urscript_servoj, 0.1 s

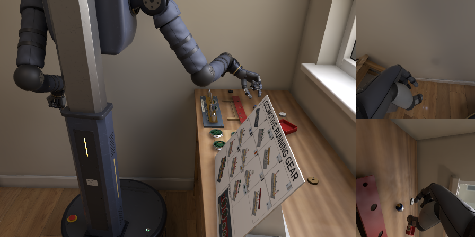R joints -1 32 11 82 -24 -88 32, 325 -641 827, -61 -36 -70, 51 -86 0, 21, tips 15 22 124, 15 72 125, 7 44 74, -10 40 66, -21 39 60. L joints -46 -8 11 114 -27 -39 50, 204 317 706, 0 0 -100, -70 -72 0, 10, tips 15 -29 124, 15 -64 126, 6 -44 74, -10 -40 66, -22 -39 59. Torso joints 781. Base. Camera -1017 -492 1418, 86 14 -49, 17 -99 1
servoj([-0.0192, 0.5632, 0.1880, 1.4292, -0.4200, -1.5417, 0.5647]) # right
rq_move(199) # right
set_thumb([0.015, 0.022, 0.124]) # right
set_index([0.015, 0.072, 0.125]) # right
set_middle([0.007, 0.044, 0.074]) # right
set_ring([-0.010, 0.040, 0.066]) # right
set_little([-0.021, 0.039, 0.060]) # right
servoj([-0.7945, -0.1395, 0.1938, 1.9849, -0.4709, -0.6803, 0.8697]) # left
rq_move(228) # left
set_thumb([0.015, -0.029, 0.124]) # left
set_index([0.015, -0.064, 0.126]) # left
set_middle([0.006, -0.044, 0.074]) # left
set_ring([-0.010, -0.040, 0.066]) # left
set_little([-0.022, -0.039, 0.059]) # left
set_torso([0.781])
set_base([0.000, 0.000, 0.0000])

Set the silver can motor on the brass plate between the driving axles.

servoj([-0.0365, 0.5533, 0.1903, 1.3753, -0.4278, -1.4806, 0.6008]) # right
set_index([0.015, 0.071, 0.125]) # right
set_index([0.015, -0.064, 0.125]) # left
set_little([-0.021, -0.039, 0.059]) # left
set_base([0.000, 0.000, -0.0003])
